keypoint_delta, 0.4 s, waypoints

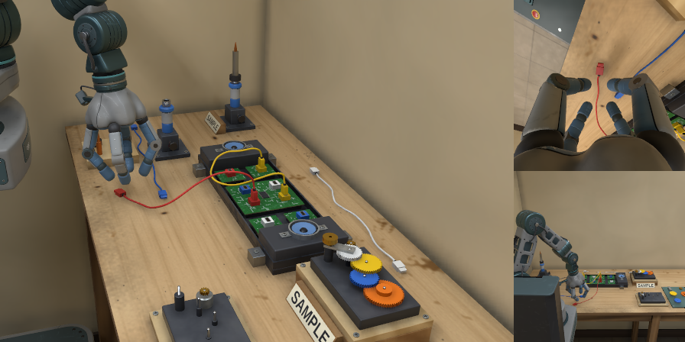R -237 515 1026, 12 99 -10, 99 -11 11, 45, tips 0 -32 158, 31 0 158, 0 32 157, -32 0 157. Base. Camera 1359, 1 45 90, 100 -3 0

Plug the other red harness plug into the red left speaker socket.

R497533501504500505490502490t500502499i498500499m500498499r502500499
